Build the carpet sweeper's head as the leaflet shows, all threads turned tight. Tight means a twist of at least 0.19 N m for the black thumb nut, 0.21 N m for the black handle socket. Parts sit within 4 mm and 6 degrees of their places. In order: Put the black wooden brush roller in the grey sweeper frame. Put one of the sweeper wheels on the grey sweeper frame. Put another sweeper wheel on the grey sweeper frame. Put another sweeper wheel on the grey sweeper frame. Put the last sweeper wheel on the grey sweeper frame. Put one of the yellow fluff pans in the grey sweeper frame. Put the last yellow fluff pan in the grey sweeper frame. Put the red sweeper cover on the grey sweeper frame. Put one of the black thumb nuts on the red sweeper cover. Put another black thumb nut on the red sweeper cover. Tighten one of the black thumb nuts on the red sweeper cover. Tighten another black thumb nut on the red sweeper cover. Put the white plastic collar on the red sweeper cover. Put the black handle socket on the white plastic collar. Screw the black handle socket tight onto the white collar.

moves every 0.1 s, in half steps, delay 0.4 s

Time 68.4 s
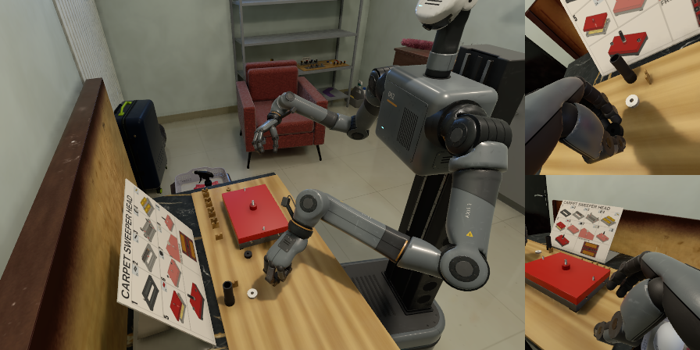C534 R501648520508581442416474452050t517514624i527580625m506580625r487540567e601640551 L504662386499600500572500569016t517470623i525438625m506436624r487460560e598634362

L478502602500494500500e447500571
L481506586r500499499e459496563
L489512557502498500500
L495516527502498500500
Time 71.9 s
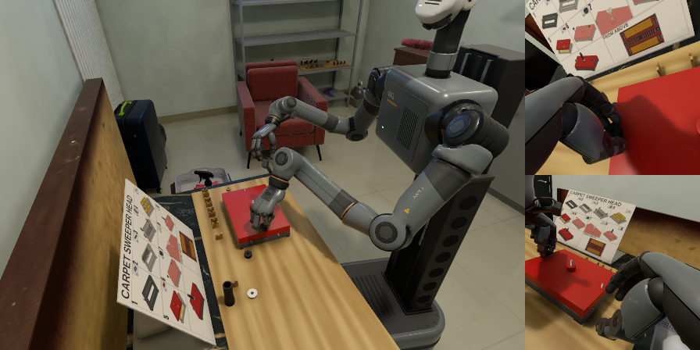C534 R499648503507587451418477447036t517520624i526573625m506573625r487540567e598641549 L495664427501600500566499575020t516472624i525436625m506434624r486458557e577636388

R482498374523496509500e428498441 L524440452514532513500r500501504
R482498374525498509500 L538460432521546516500r500500503
R482498372525498509500 L545480417525554519500t500501500e627500382
R482500372523496509500 L547494413526558521500
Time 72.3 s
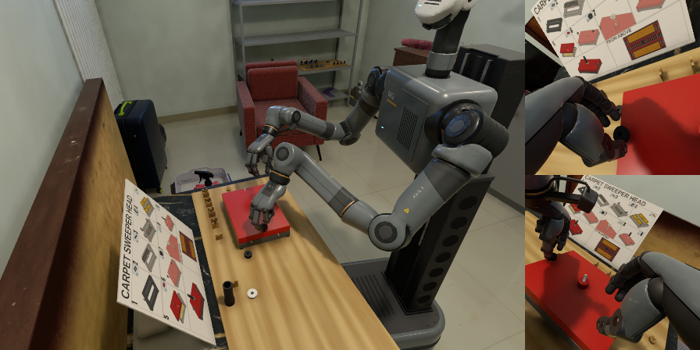C534 R494648473502595469421483441034t517522624i526572625m506572625r487540567e582642539 L496655426499600502569499573032t516477624i526429625m506428625r487460563e578635384

R481506376523496509500 L547502415526560523500
R483516378523496509500e434462422 L544504419526558523500
R486534387519496506500e432448444 L539502424526554521500
R485554399517496505500e434440454 L535502427525550519500e590430446
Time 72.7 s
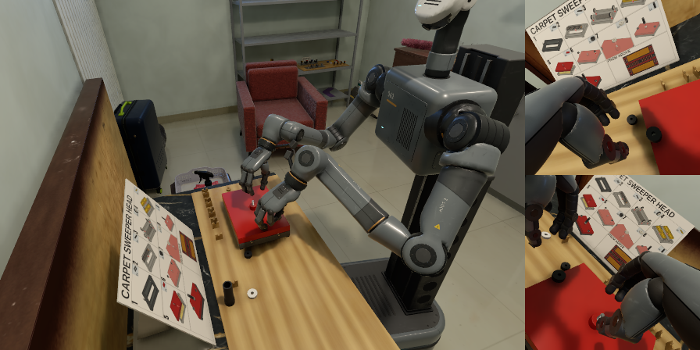C534 R490648450498599485423489437034t517521624i526572625m506572625r487540567e570640527 L502648414491598516587500550035t517479624i526427625m506427625r487460566e594636367

R483566419515498505500e445442461 L532502431521546516500e561448467
R486574438511500504500e467458459 L530504432521544516500e538482493
R492568460506500503500e491482464 L526502442519538516500e518508510
R498548479 L517498465514526511500
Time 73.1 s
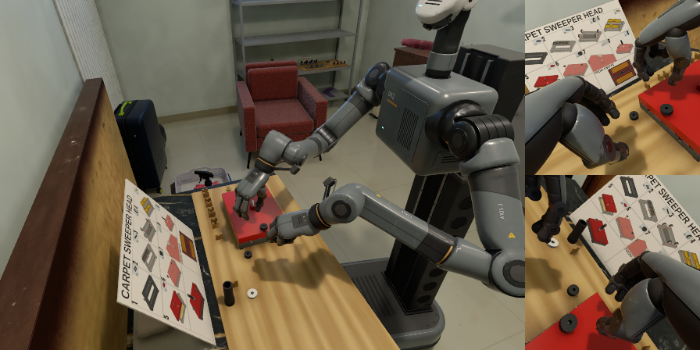C534 R486653421492600504426497433034t517521624i526572625m506572625r487540567e551628509 L513648395487590542599512505036t517479624i526427625m506427625r487460566e629623346

R499526496 L509498485507514505500
L503500496
hold
hold
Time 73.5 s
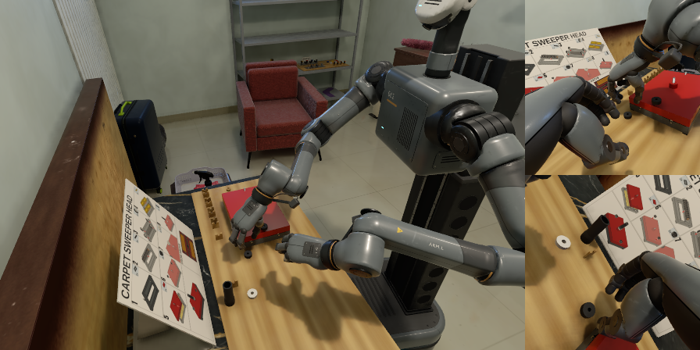C534 R484667409489599512426500432034t517521624i526572625m506572625r487540567e547623501 L519648383491582557594525478036t517479624i526427625m506427625r487460566e634621346

L502500500
R502506502
R502518502
R500526502
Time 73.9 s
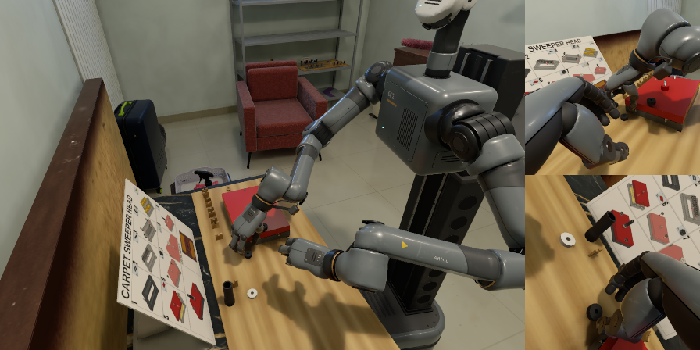C534 R484669409489599511426500432034t517521624i526572625m506572625r487540567e547623501 L519648382492581558593527475036t517479624i526427625m506427625r487460566e634622346

R500526500
R500524500
R502520500
R502516500t500506500i500495500m500495500
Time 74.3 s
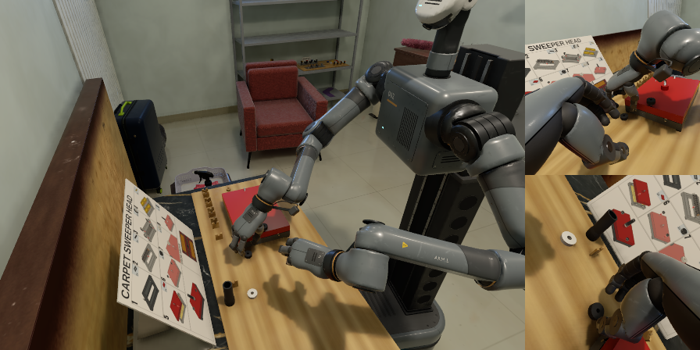C534 R484671409489599511426500432034t517521624i526572625m506572625r487540567e548624501 L520648382492581558593527475036t517479624i526427625m506427625r487460566e634622346

R500512500
R500508500t500506500i499495500m500495500
Rt500505500i499495500m500495500
Rt500504500i499495500m500495500
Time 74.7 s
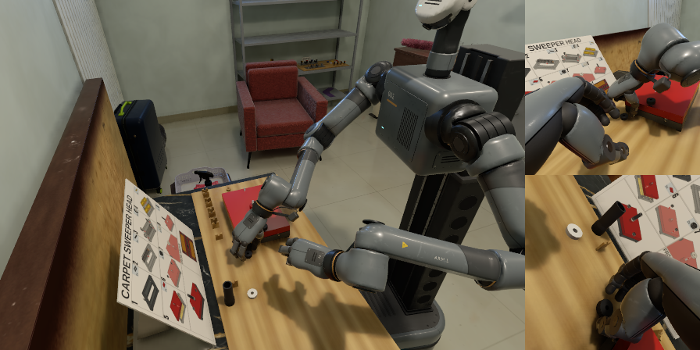C534 R484676409489599511426500432034t517521624i526572625m506571625r487540567e549625500 L520648382492581558593527475036t517479624i526427625m506427625r487460566e634622346

Rt500504500i499494500m500495500
Rt500500499i499494500m500500499
Rt500505499i500498499m500498499
Rt501511497i500496498m500496498r500500497
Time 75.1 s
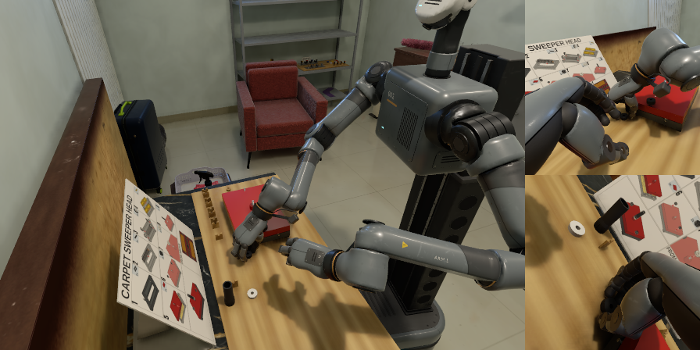C534 R484678409489599511426499432021t517528624i525567625m506565625r487540567e549625500 L520648382492581558593527475036t517479624i526427625m506427625r487460566e634622346

R500498500t501514497i500496498m500495498
R500486500t501510498r500500497
R500464502500498500500r500500497 L499500504498498498500t500502500i500499499m500498500
R500440508500494500500r500500497 L496500509496494497500
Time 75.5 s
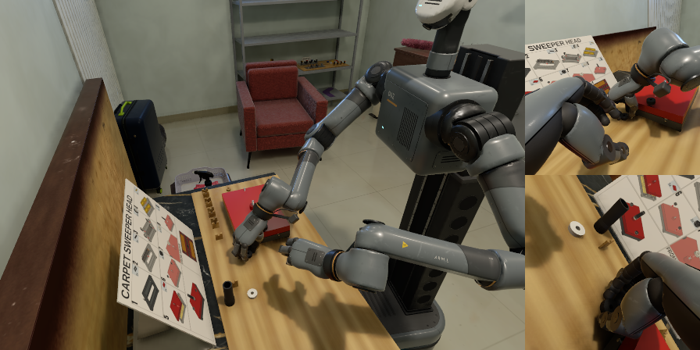C534 R484678409489599511426499432018t517529624i525563625m506563624r487540567e549625500 L520648382492581558593527475036t517479624i526427625m506427625r487460566e634622346

R500424522500486500500m500496499r500500497 L489500522493484495500t500501500m500499500
R497420544500472500500e473478564 L481500543486470489500i500499500e495482485
R494428562500460500500t501511496i500494498m500495498r500501497 L474498560481460484500
R494448572500452498500t501513496m500494498 L468496569481456484500
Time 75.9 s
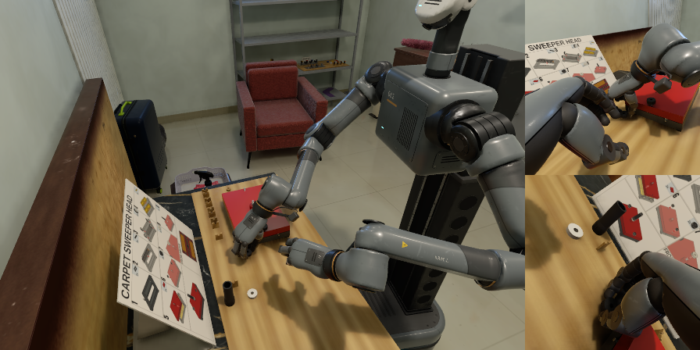C534 R484673409489599511427500431017t517530624i525563625m506563624r487540562e548624502 L519648382492581558594526476037t517480624i526426625m506426625r487460566e634621346

R493466576500450498500i499493498r500501498 L466496569480454486500
R494482582500446498500r500501498 L461496572479450484500
R493492590500440498500 L456496577476444479500
R491500598500434498500m500493497r500501499 L453498585474440479500
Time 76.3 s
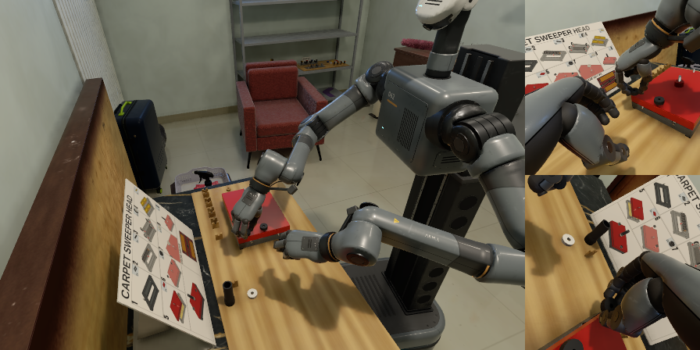C534 R483657419486599508445499417016t517531623i525563625m506563624r487541559e543619518 L515648391489588546599515496039t517481624i526425624m506425625r487460566e629622346

R491502600500434498500 L452498588472440478500
R491502600500434498500 L455512585472442478500
R491500598498434498500 L458532579474446479500
R493500597498434498500 L469552563481458482500
